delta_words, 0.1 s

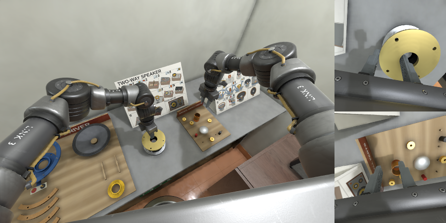R 229 632 554, 1 100 0, 50 0 -86, 36. L -97 679 376, 0 100 0, 55 0 -83, 45. Base. Camera 763, 0 79 61, 100 0 0

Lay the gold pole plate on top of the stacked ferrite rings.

R right 0 L down 3 near 1 tipaway 0 close 10 B500500500
